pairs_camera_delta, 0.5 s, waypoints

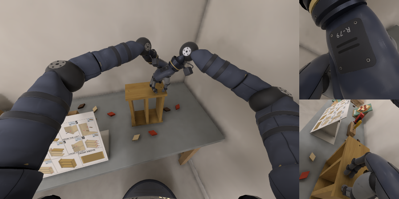R 53 -49 563, 0 68 74, -100 0 1, 22, tips 14 28 124, 24 64 125, 6 65 125, -10 40 66, -22 39 59. L 75 -114 624, 0 68 74, -94 25 -22, 20, tips 14 -31 124, 23 -65 125, 6 -65 126, -10 -40 66, -21 -39 60. Base. Head 0 47. Camera 672, 0 -68 -73

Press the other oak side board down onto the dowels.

R: position x=+1 y=+14 z=+22 rotation rx=-0.5 ry=-0.1 rz=+0.0 grip=-2 thumb thumb_x=+1 thumb_y=+3 thumb_z=+1 index index_x=+0 index_y=+1 index_z=+0 middle middle_x=+0 middle_y=+0 middle_z=+0 ring ring_x=+0 ring_y=+0 ring_z=+0 little little_x=+0 little_y=+1 little_z=-1 | L: position x=+0 y=+14 z=+22 rotation rx=-0.4 ry=+0.0 rz=+0.1 grip=+3 thumb thumb_x=+1 thumb_y=+3 thumb_z=+1 index index_x=+0 index_y=+0 index_z=+0 middle middle_x=+0 middle_y=+0 middle_z=+0 ring ring_x=+0 ring_y=+0 ring_z=+0 little little_x=+0 little_y=+0 little_z=-1 | base forward=+0 left=+0 turn_left=+0.0
